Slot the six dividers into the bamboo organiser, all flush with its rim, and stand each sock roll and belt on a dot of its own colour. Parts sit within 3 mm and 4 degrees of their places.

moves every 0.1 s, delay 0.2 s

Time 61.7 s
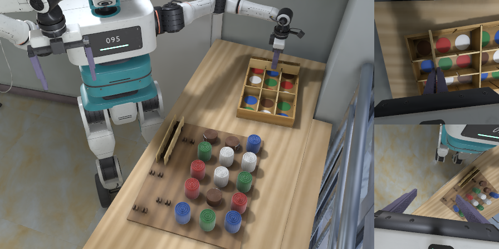C547 R414674458500600500596500529128e345626480 L606771598500600500473500404004e534699621

hold
L500509500
L500517500
L500519500
L500517499e501508497
L500514500e501508497
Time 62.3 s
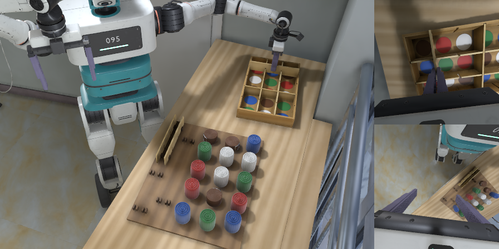C547 R414674458500600500596500529128e345626480 L606775598500600500473500404004e534700621

L500510500
hold
hold
hold
L500501500500500500518
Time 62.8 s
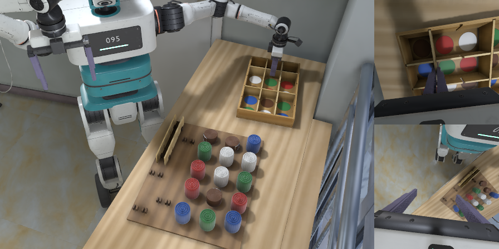C547 R414674458500600500596500528128e345626480 L606782598500600500473500404004e535703620

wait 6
L500500500
hold
hold
L500489500
L500476499
